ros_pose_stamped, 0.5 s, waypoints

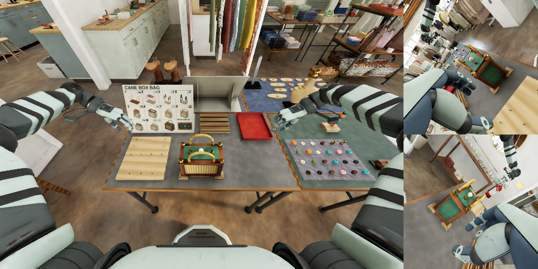R 515 -328 252, -2 17 -98, -12 98 17, 18, tips 13 18 104, 13 61 106, 5 36 62, -8 34 56. L 522 334 250, -2 -17 -98, 14 98 -17, 50, tips 12 -8 104, 20 -71 105, 5 -71 105, -8 -34 56. Base. Head 0 50. Camera 132 0 681, 64 0 -77, 0 -100 0
right_pose: {position: {x: 0.5146, y: -0.3282, z: 0.2518}, orientation: {x: 0.062, y: -0.994, z: -0.087, w: 0.006}}
right_gripper: {position: 0.0176}
right_thumb: {thumb_x: 0.0125, thumb_y: 0.0181, thumb_z: 0.1044}
right_index: {index_x: 0.0130, index_y: 0.0605, index_z: 0.1057}
right_middle: {middle_x: 0.0052, middle_y: 0.0361, middle_z: 0.0621}
right_ring: {ring_x: -0.0084, ring_y: 0.0340, ring_z: 0.0558}
left_pose: {position: {x: 0.5224, y: 0.3340, z: 0.2496}, orientation: {x: -0.070, y: -0.994, z: 0.087, w: 0.006}}
left_gripper: {position: 0.0503}
left_thumb: {thumb_x: 0.0122, thumb_y: -0.0078, thumb_z: 0.1045}
left_index: {index_x: 0.0199, index_y: -0.0708, index_z: 0.1052}
left_middle: {middle_x: 0.0054, middle_y: -0.0708, middle_z: 0.1055}
left_ring: {ring_x: -0.0085, ring_y: -0.0336, ring_z: 0.0556}
base: {forward: 0.0000, left: 0.0000, turn_left: 0.000}
head: {pan: -0.001, tilt: 0.879}

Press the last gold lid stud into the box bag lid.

right_pose: {position: {x: 0.5145, y: -0.3281, z: 0.2519}, orientation: {x: 0.063, y: -0.994, z: -0.087, w: 0.006}}
right_gripper: {position: 0.0178}
right_thumb: {thumb_x: 0.0126, thumb_y: 0.0182, thumb_z: 0.1046}
right_index: {index_x: 0.0129, index_y: 0.0607, index_z: 0.1057}
right_middle: {middle_x: 0.0052, middle_y: 0.0362, middle_z: 0.0622}
right_ring: {ring_x: -0.0076, ring_y: 0.0340, ring_z: 0.0554}
left_pose: {position: {x: 0.5223, y: 0.3314, z: 0.2497}, orientation: {x: -0.069, y: -0.994, z: 0.087, w: 0.006}}
left_gripper: {position: 0.0499}
left_thumb: {thumb_x: 0.0123, thumb_y: -0.0079, thumb_z: 0.1042}
left_index: {index_x: 0.0199, index_y: -0.0704, index_z: 0.1049}
left_middle: {middle_x: 0.0053, middle_y: -0.0704, middle_z: 0.1053}
left_ring: {ring_x: -0.0085, ring_y: -0.0336, ring_z: 0.0550}
base: {forward: 0.0000, left: 0.0001, turn_left: 0.000}
head: {pan: 0.001, tilt: 0.879}
